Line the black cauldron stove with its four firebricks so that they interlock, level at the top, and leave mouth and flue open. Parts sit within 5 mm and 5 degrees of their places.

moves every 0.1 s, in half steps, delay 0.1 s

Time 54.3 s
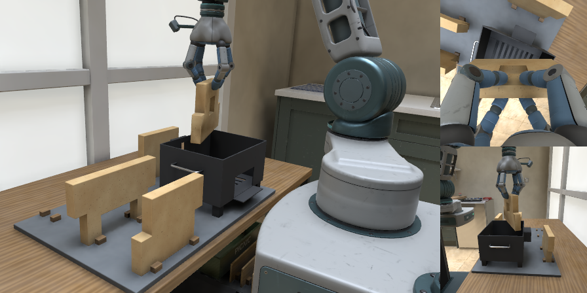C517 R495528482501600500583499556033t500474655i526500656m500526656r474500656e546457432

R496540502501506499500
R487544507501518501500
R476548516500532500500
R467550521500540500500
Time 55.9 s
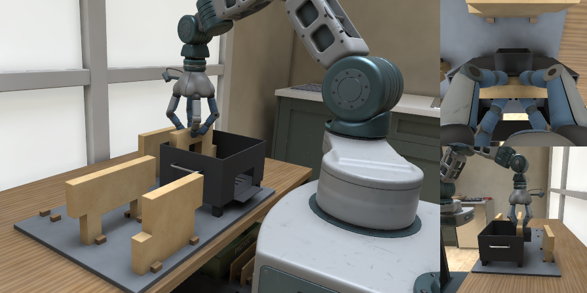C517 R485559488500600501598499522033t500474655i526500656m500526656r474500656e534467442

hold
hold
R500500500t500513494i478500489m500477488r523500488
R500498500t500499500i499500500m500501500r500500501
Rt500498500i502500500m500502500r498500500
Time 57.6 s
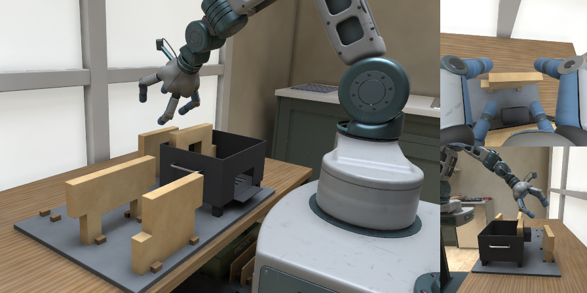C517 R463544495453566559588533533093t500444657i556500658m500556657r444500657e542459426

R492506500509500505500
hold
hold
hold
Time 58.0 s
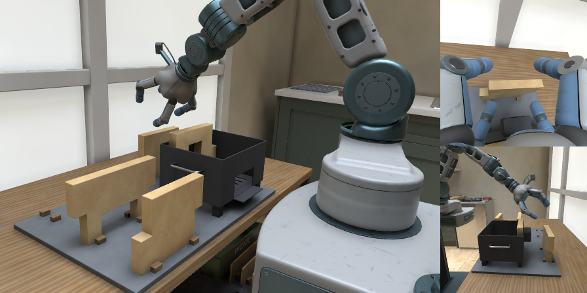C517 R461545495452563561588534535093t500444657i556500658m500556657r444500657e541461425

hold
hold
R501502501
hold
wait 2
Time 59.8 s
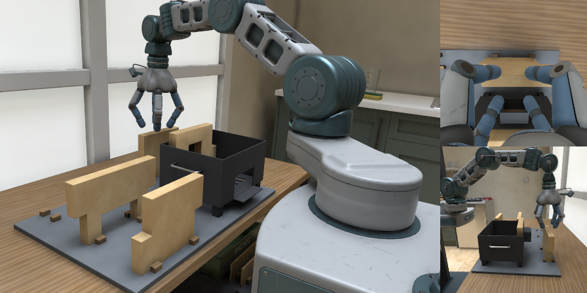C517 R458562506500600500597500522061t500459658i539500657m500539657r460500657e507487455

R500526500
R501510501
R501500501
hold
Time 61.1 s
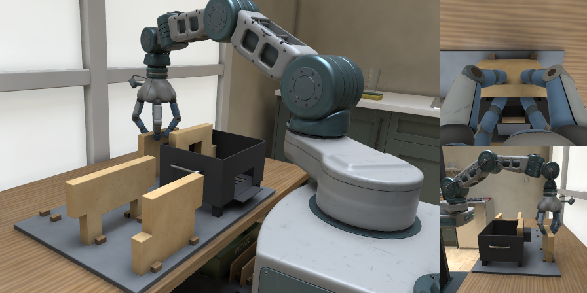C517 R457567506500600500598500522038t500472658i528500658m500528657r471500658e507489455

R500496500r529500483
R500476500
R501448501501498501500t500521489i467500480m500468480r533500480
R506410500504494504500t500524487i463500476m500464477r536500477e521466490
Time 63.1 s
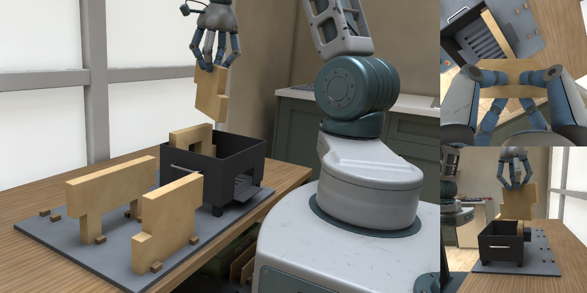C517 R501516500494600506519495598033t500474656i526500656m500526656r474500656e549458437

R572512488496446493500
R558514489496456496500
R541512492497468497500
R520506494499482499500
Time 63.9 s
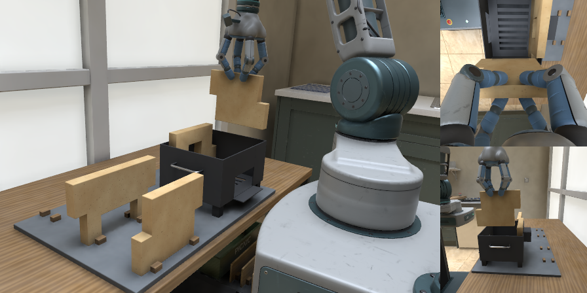C517 R516521497497600501478498598033t500474656i526500656m500526656r474500656e557457435

hold
hold
hold
R501492499
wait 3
R497500500501500499500
R494508500501500496500
R494516500
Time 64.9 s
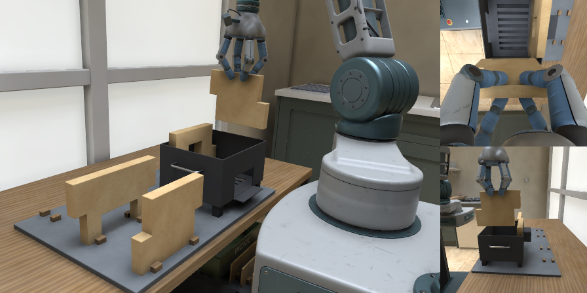C517 R516522497498600502478498598033t500474656i526500656m500526656r474500656e556457435

R496518502t500525486i460500471m500460471r540500472
R496520502
R494520503500500497500
R494524503
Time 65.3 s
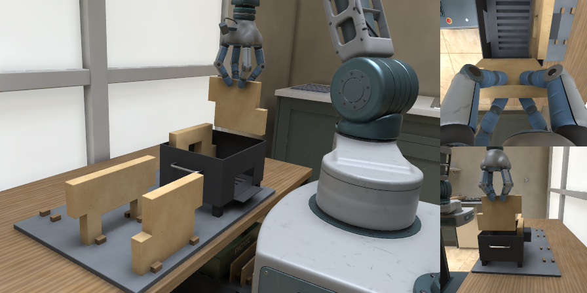C517 R515527498499600502478498598033t500474656i526500656m500526656r474500656e554458436

R499530501
R507534501
R511536503
R509540503
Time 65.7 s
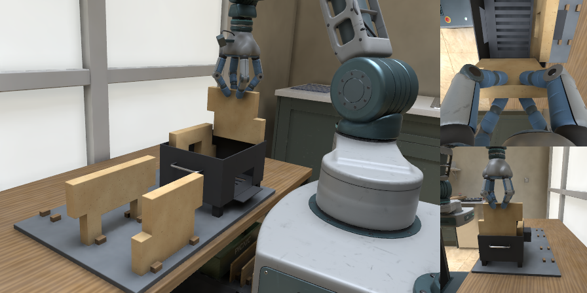C517 R515535499500600502478499598033t500474656i526500656m500526656r474500656e554459438

R503544500
R500548497
R498550496503500497500
R498548496e496514507
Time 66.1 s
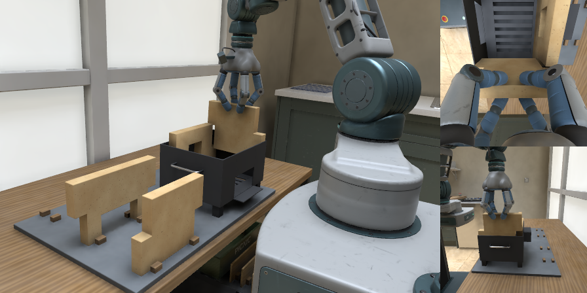C517 R515546499500600502478499598033t500474656i526500656m500526656r474500656e553461440

R497548497504500498500
R499540499
R497530500
R497518500
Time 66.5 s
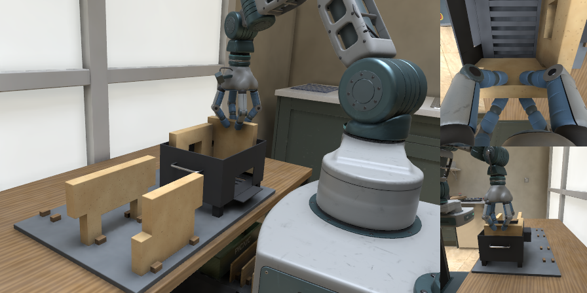C517 R515557499501600503479497598033t500474656i526500656m500526656r474500656e551463442

R501508499
R501500499
hold
hold
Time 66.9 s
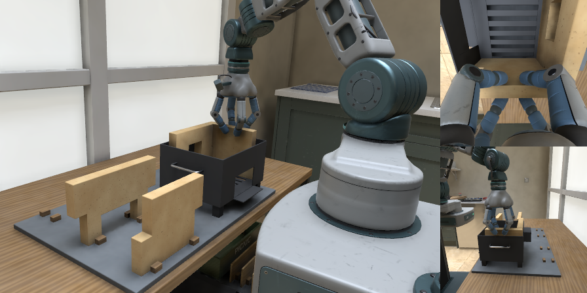C517 R515559499501600504478497598033t500474655i526500656m500526656r474500656e551464442

R501500499t500513494i478500488m500478488r522500488
Rt500500501i501500500m500499500r501500500
R501498499t500498500i502500500m500502500r498500500
R501492499t500496500i504500500m500504500r496500500
R500472497t500489500i511500500m500511500r489500500
R497450492500504500500t500473500i526500500m500526500r474500500
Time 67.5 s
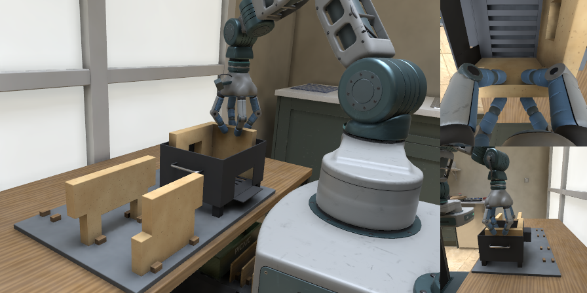C517 R515557499501600504479497598045t500468656i532500656m500532657r468500657e552463441

R483444457502520504500t500474501i526500501m500528500r470500500
R470452419502540507500t500484500i517500500m500518500r481500500
R458468385502554513500t500495500i507500500m500507500r493500500
R452486371500562514500r501500500
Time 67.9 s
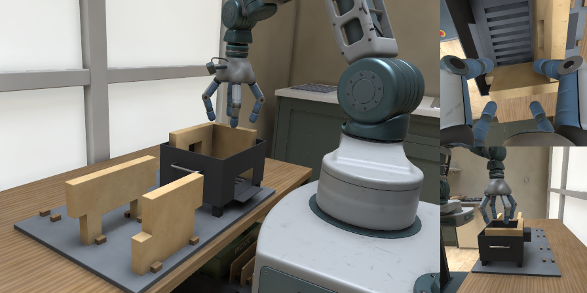C517 R509547484497600506503494600093t500444657i555500657m500556657r443500657e556456430

R451496363498566514500t500500501
R450498361496566516500
R449496363495566517500
R449496363495566517500
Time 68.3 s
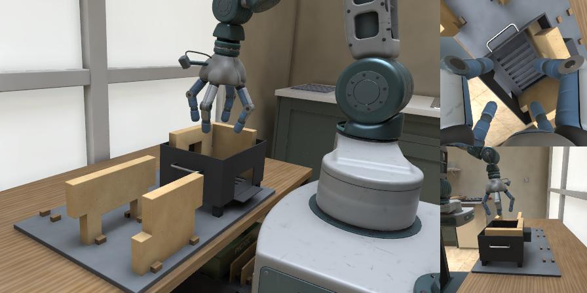C517 R499546456489599508549498587093t500444658i555500657m500556657r444500657e562451416

R449496363492566517500
R449496363492566517500
R450496364491566519500
R451498365488564519500e489500497
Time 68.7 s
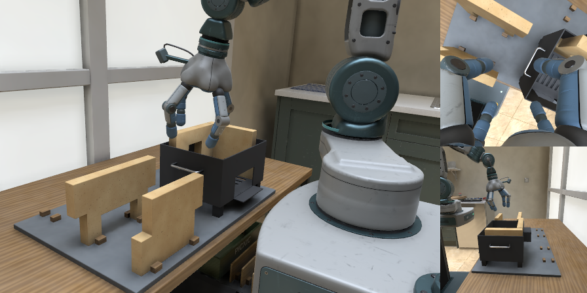C517 R488545427481598511583510554093t500444658i555500657m500556657r444500657e565451413

R457498379488556516500e476500496
R468498400490546513500e470500494
R476498441493528510500
hold
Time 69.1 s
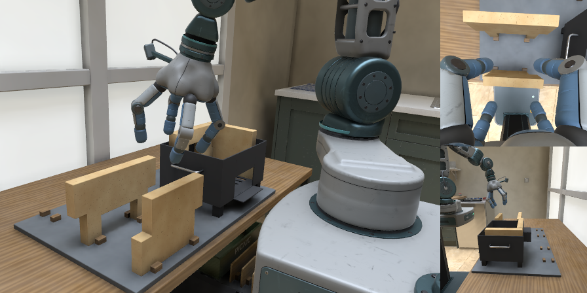C517 R480545407475596512595522524093t500444658i555500657m500556657r444500657e560451412

hold
hold
hold
hold
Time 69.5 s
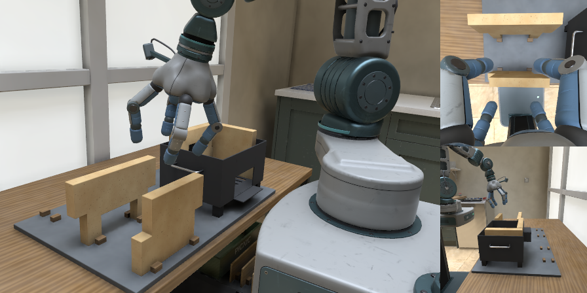C517 R480545407475596512595522523093t500444658i555500657m500556657r444500657e560451412

hold
R500500503
hold
hold
hold
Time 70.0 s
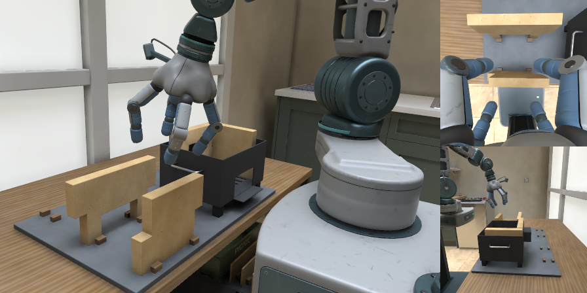C517 R480545407475596512595522523093t500444658i555500657m500556657r444500657e560451412

R501516499495500487500t500506500i494500501m500494501r506500501
R503534494490500476500t500512500i488500501m500488501r512500501
R501554493485500469500t500512499i488500500m500488500r512500500
R503564491485500466500t500503500i494500500m500493500r507500500e421520493
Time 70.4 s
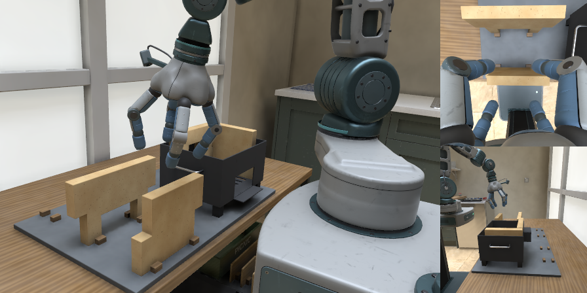C517 R481550406485599507597513522078t500452658i548500658m500549658r451500658e551451411

R504564493488500475500t500509498i486500497m500486497r514500497e435526493
R503558497494500489500t500504500i496500500m500495500r504500500
R503548500497500497500t500511497i483500495m500484495r516500495
R500540500t500499501i501500501m500501501r499500501
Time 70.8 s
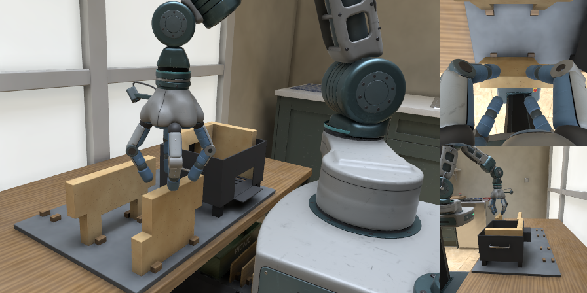C517 R482563405500600500598500522059t500460657i538500657m500538657r462500657e540456410

R500524500t500498501i504500501m500503501r497500501
hold
Rm500504501
hold
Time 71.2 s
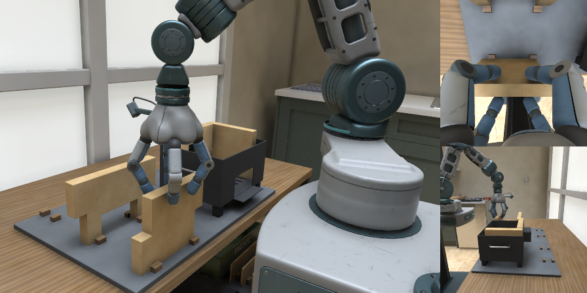C517 R482567405500600500598500522061t500460657i539500657m500539657r461500657e538457410

hold
R500500500t500512500i489500500m500489500r511500500
R500502500
Rt500512500i488500500m500488500r512500500
R500502500t500502500i495500500m500495500r505500500
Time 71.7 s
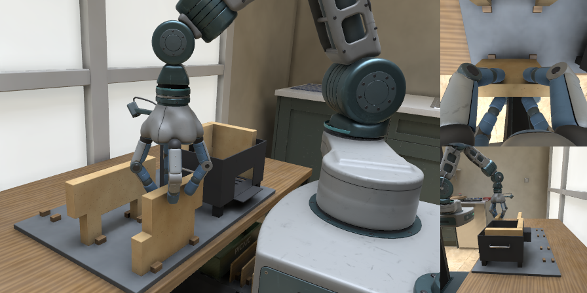C517 R482567405500600500598500522041t500470658i531500657m500530657r470500657e538457410

Rt500508496i488500495m500488495r512500495
Rt500517491i475500487m500475487r525500487
Rt500523487i467500480m500468480r533500480
R500496500t500521489m500469482
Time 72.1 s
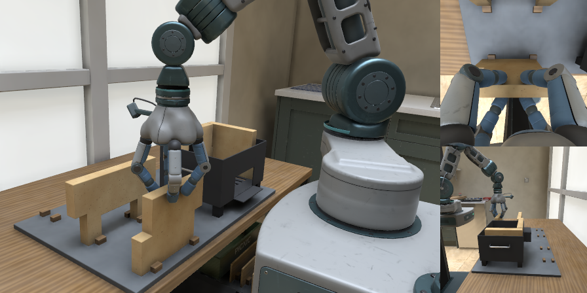C517 R482567405500600500598500522034t500473656i527500656m500526656r473500656e538457410

R500476500t500523488i466500479m500466479r534500478
R500450503500498500500t500525486i462500475m500463475r538500474
R500418520501484501500t500526485i461500473m500461473r540500473
R504394540500466500500r539500473
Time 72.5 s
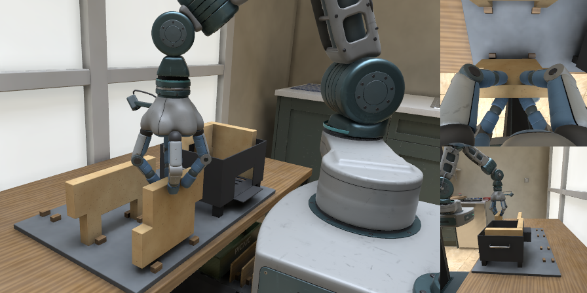C517 R482559406500600500596500526033t500474655i527500656m500526656r474500656e543455411

R507388559500452500500
R510392568500442500500
R510396570500438500500
R509398572500438500500
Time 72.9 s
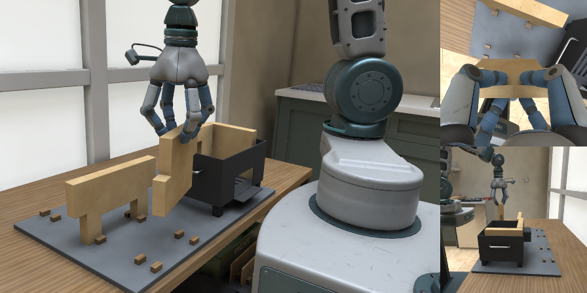C517 R484538419500600500579500561033t500474655i527500656m500526656r474500656e553452414

R510406573500438500500
R510416573500438500500
R509434572500438500500
R509452572503440500500
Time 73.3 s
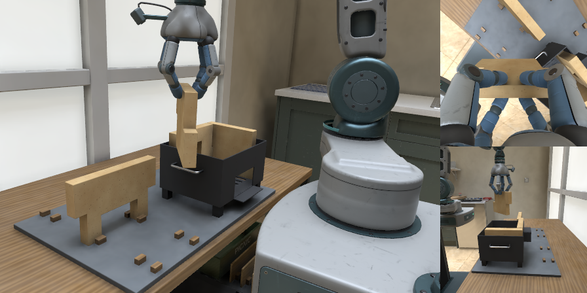C517 R486522434500600499545501589033t500474655i527500656m500526656r474500656e556451415

R510470570503440500500
R510482570500440500500
R510494570500440500500
R510500568500444500500
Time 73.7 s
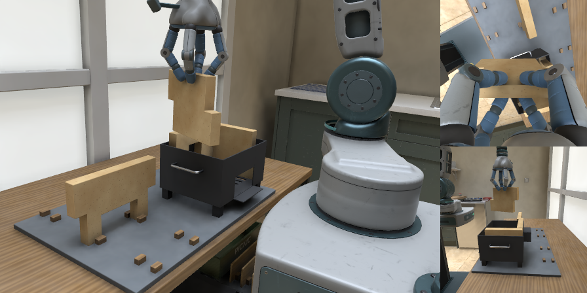C517 R488519449500600499503501600033t500474655i527500655m500526656r474500656e553452419

R508504552500454500500
R505506535501468501500
R502502518503482500500
hold
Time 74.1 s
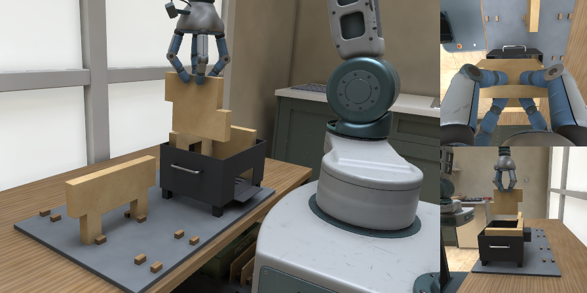C517 R489521458500600500478500598033t500474655i527500655m500526656r474500656e552453421

hold
hold
R501494499
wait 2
R500494497
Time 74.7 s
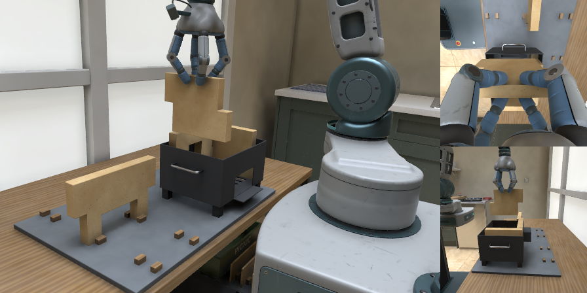C517 R489521458500600500478500598033t500474655i527500655m500526656r474500656e551453421

hold
hold
R501492499t500525486i461499473r540499472
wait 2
R503500500
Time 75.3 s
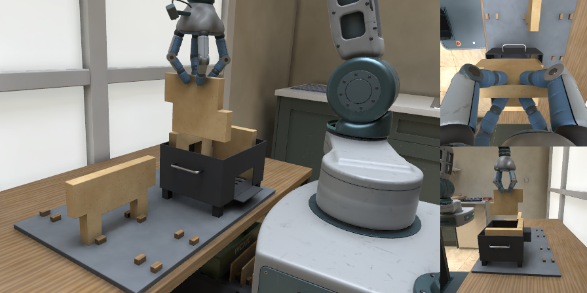C517 R489521458500600500478500598033t500474655i527500656m500526656r474500656e552453421

R501508501
R501514501
R500518500
R497520500
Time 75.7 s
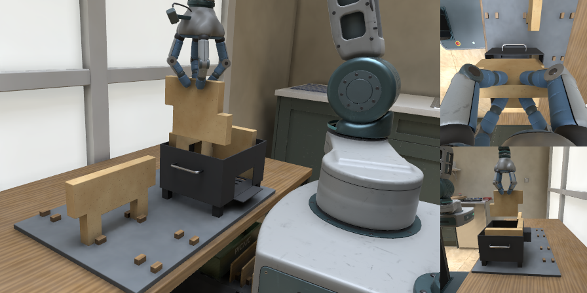C517 R489524458500600500478500598033t500474655i527500656m500526656r474500656e551453421

R494520500
R494524500501500499500e494510506
R497530497i461499473r540499472
R501534490i461499473r540499472
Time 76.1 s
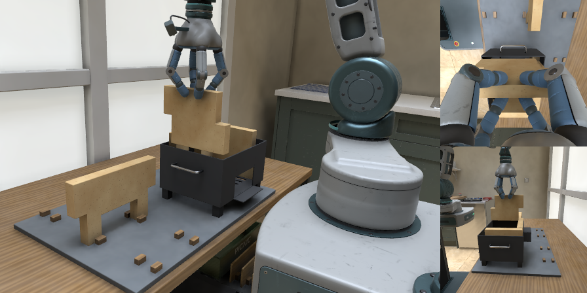C517 R488530458501600501478499598033t500474655i527500656m500526656r474500656e550455423

R500538486501500501500i461499473r540499472
R500540489i461499473r540499472
R503542494500500500500i461499473r540499472
R501548499497500500500i461499473r540499472
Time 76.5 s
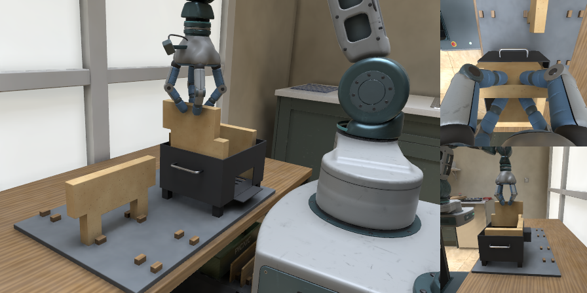C517 R489540457501600502479498598033t500474655i527500656m500526655r474500656e549456423

R501552501496500502500i461499473r540499472
R503552503i461499473r540499472
R500550503496500502500i461499473r540499472
R499542501t500525487i461498473r540498472
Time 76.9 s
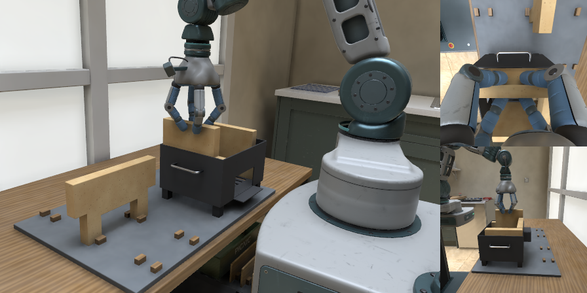C517 R489552457500600500478500598033t500474655i527500656m500526655r474500656e546458425

R499530501499500501500i461498473r540498472
R501518499i461498473r540498472
R501508499i461498473r540498472
R501500499i461498473r540498472
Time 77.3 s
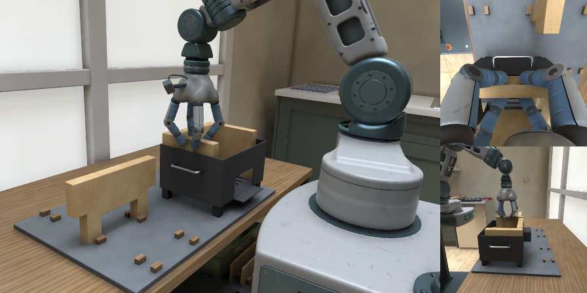C517 R488559457500600499479501598033t500474655i527500656m500526655r474500656e544459427

Ri461498473r540498472
Ri461498473r540498472
R500496500i461498473r540498472
Ri461498473r540498472
R500500500t500513494i478499489m500479489r522499488
Rt500501500i501500500m500501500r501500500
R500498500t500498500i502500500m500502500r498500500
R500498500t500496500i504500500m500504500r496500500
